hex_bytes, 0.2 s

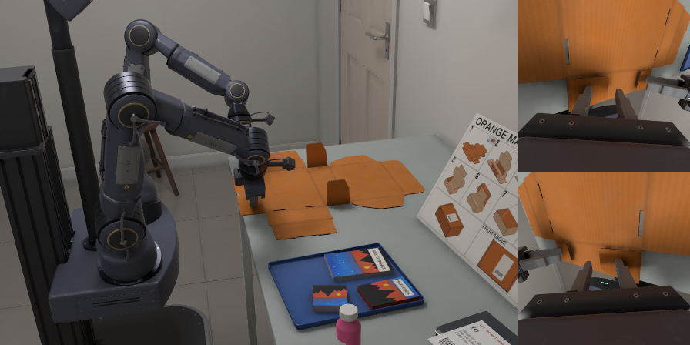R -58 699 1398, -8 82 57, 11 57 -81, 40. L -76 699 1542, 8 82 -57, 11 -57 -81, 40. Base. Camera 733, -2 42 91, 100 6 0

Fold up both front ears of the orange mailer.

7FF8117047A77FE801A2B7FB7EF70683D7FC7FFA30800800800
